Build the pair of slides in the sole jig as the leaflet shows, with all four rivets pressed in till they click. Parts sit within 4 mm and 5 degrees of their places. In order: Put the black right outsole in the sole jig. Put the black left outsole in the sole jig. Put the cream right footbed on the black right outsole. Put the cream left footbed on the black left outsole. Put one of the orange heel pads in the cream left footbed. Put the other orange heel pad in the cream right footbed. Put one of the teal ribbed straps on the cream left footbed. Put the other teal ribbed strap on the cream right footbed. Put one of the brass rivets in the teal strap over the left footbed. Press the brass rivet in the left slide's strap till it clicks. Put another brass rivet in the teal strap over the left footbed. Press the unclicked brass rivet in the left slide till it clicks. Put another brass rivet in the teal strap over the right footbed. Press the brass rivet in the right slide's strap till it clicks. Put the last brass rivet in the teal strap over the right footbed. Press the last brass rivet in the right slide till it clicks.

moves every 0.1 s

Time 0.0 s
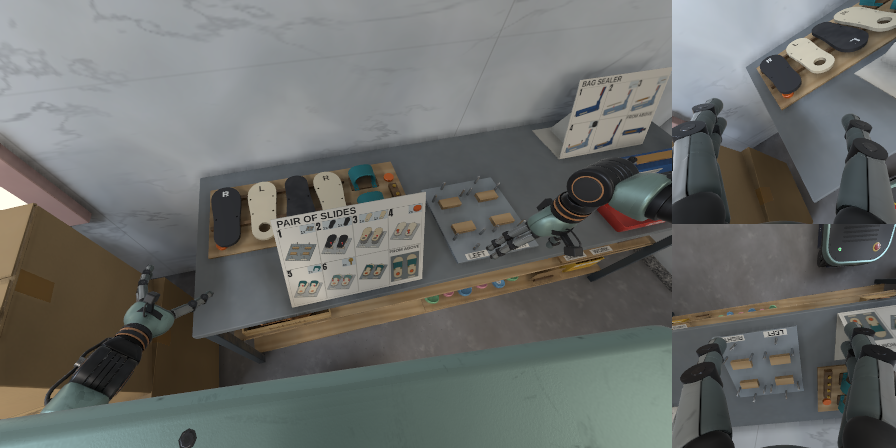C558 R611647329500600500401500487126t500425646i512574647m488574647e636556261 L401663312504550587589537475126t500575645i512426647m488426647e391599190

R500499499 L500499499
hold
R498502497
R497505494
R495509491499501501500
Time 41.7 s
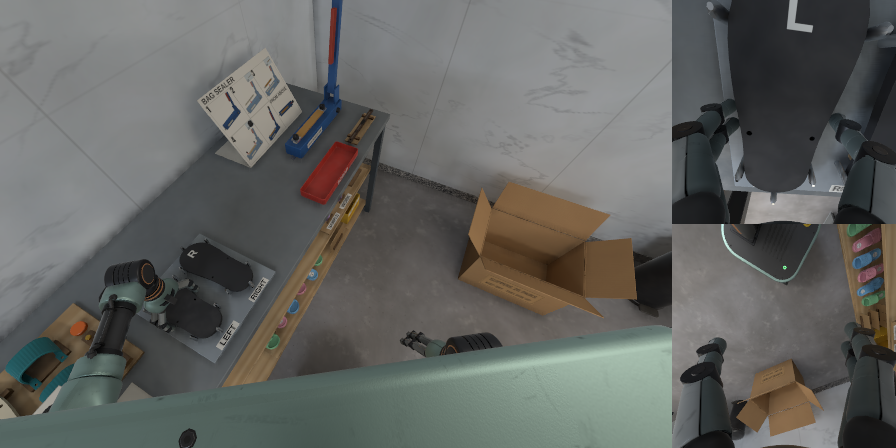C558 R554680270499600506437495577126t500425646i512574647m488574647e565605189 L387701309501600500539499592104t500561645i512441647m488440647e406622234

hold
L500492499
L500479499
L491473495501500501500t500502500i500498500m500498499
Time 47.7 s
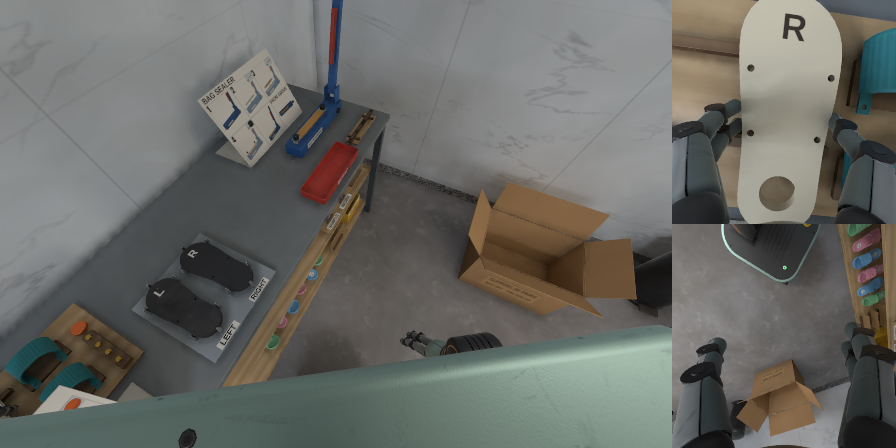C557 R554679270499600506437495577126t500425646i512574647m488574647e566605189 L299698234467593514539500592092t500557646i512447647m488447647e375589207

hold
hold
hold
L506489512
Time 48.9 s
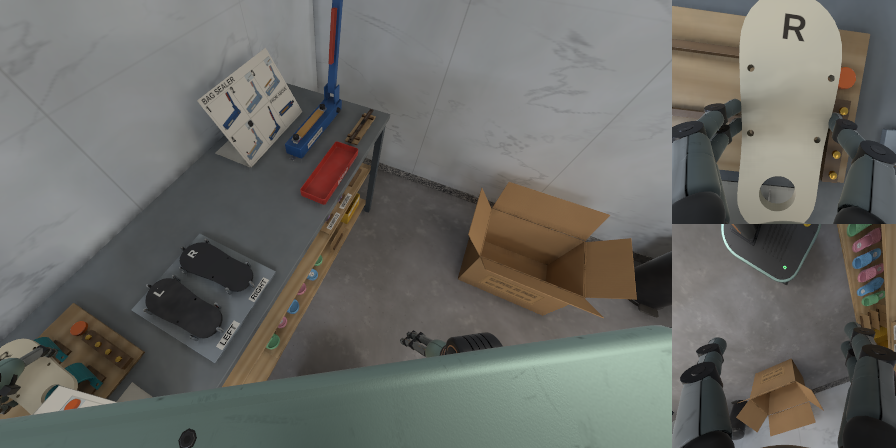C557 R554679270499600506437495577126t500425646i512574647m488574647e566605189 L321683265467593514539500592092t500557646i512447647m488448647e364568211

L538492542
L538493541
L539495541
L541496543
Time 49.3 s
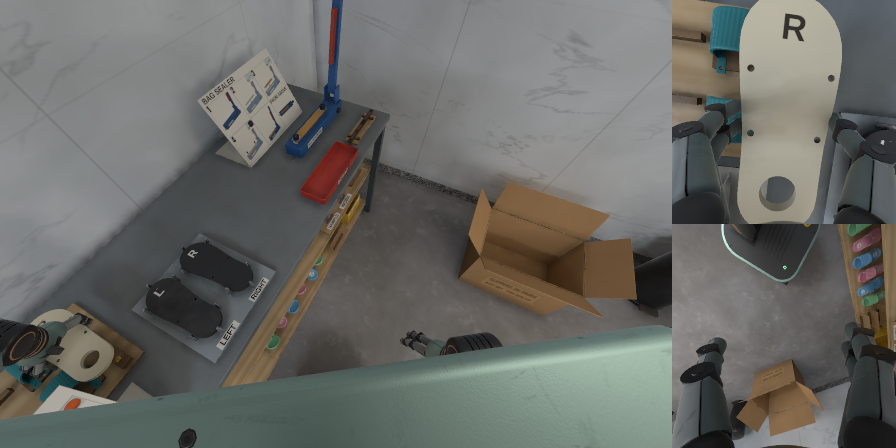C557 R554679270499600506437495577126t500425646i512574647m488574647e565605189 L337681283467593514539500592092t500557646i512447647m488448647e370582210

L541497543
L541497541
L542498541
L542499541
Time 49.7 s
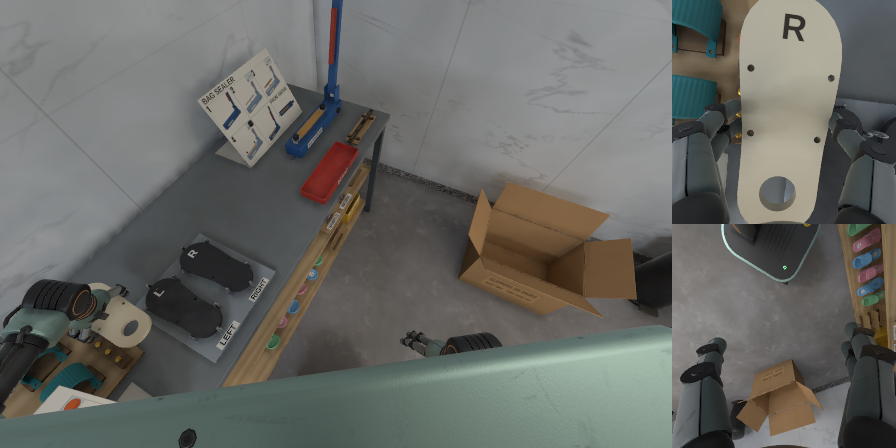C557 R554679270499600506437495577126t500425646i512574647m488574647e565605189 L352680298467593514539500592092t500557646i512447647m488448647e384604217

L542500540
L544502540
L544503539
L544503538
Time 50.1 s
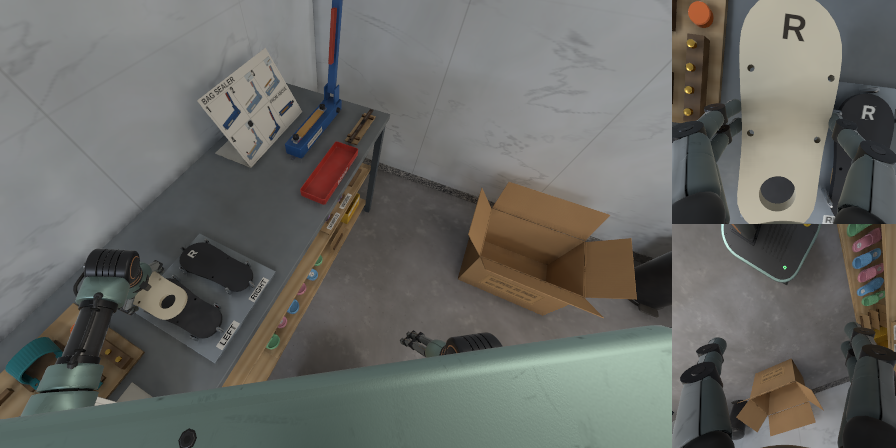C557 R554679270499600506437495577126t500425646i512574647m488574647e565605189 L369681315467593514539500592092t500557646i512447647m488448647e403620231

L543504537
L544506536
L545508535
L544511532
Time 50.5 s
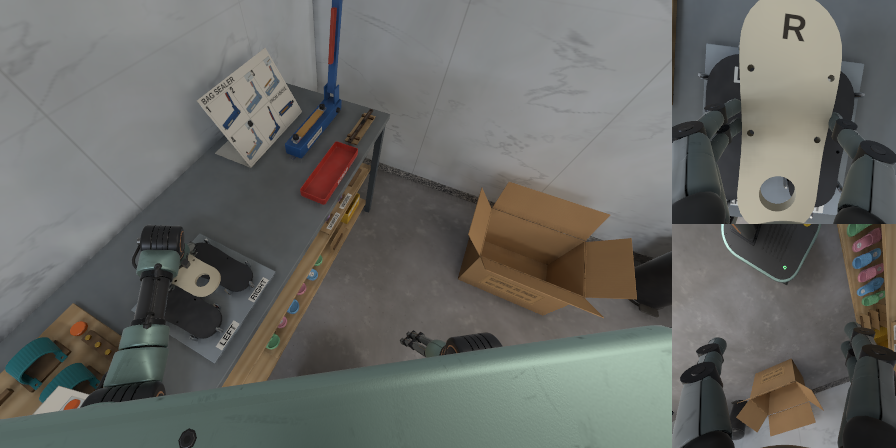C558 R554679269499600506437495577126t500425646i512574647m488574647e565605189 L387683331467593514539500592092t500557646i512447647m488448647e422626246

L543512528
L532511518
L519509510
L508509504
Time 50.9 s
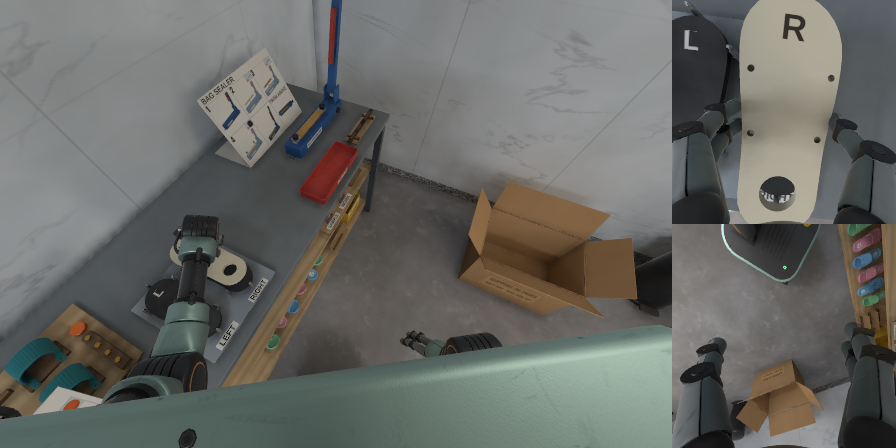C558 R554680269499600506437495577126t500425646i512574647m488574647e564605188 L403689341466593514539501592092t500557646i512447647m488448647e433625255

L503508500
L500505498
hold
hold
